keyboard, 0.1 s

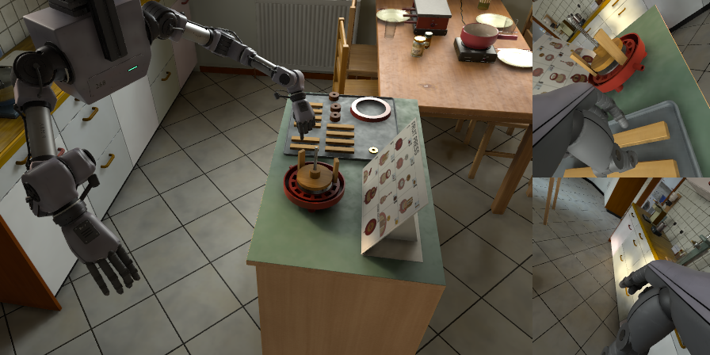R -347 747 549, 0 100 0, 78 0 -62, 96, tips 15 -12 123, 26 105 124, 5 106 125, -16 106 122, -40 102 103. L 116 1061 1423, 11 99 0, -24 3 97, 20, tips 15 -22 125, 23 -70 126, 5 -44 74, -11 -40 65, -27 -38 59. Base. Camera 1929, -2 67 74, 100 3 0

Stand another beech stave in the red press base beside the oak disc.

L> a7 f7 w9 e3 l5
